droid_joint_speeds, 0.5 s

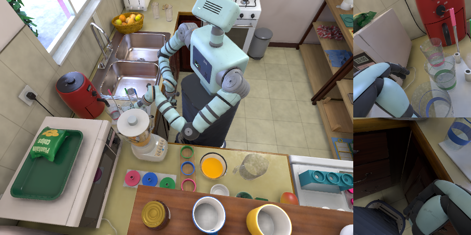R joints 21 38 -64 126 60 -99 117, 222 -58 929, -47 30 -83, 87 0 -50, 0, tips 17 37 68, 15 40 104, 6 36 63. L joints 55 19 -57 100 55 -100 112, 458 -60 1076, 0 -27 -96, -100 1 0, 81, tips 13 19 99, 18 -97 100, 3 -98 101. Torso joints 415. Base. Camera 507 640 2026, -20 -48 -85, -89 45 -5

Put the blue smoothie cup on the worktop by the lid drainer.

[0.00, 0.00, 0.00, 0.00, 0.00, 0.00, 0.00, 0.99, 0.000, 0.000, 0.000, 0.000, 0.000, 0.000, 0.000, 0.000, 0.000, -0.10, -0.09, -0.12, -0.18, -0.25, 0.24, -0.06, 0.00, 0.000, 0.000, 0.000, 0.000, 0.000, 0.000, 0.000, 0.000, 0.000, 0.000, 0.000, 0.000, 0.000]
